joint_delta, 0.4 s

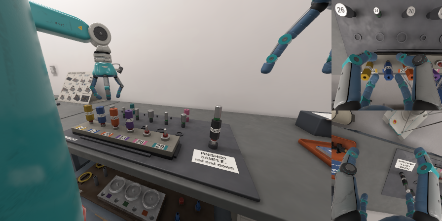R joints 105 19 -67 77 102 -98 -8, 416 45 1094, 0 0 -100, 0 100 0, 126, tips 0 -73 123, 72 0 123, 0 72 123, -72 0 123. L joints 101 129 -108 117 -79 82 -10, 249 572 1000, 0 -1 -100, 97 -25 0, 52, tips 0 33 123, 33 0 123, 0 -33 123, -33 0 123. Torso joints 442. Base. Head 50 18. Camera 137 72 1080, 61 73 -30, 77 -64 0

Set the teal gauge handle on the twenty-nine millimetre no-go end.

L459332450267563415403501t500500500i500500500m500500500r500500500
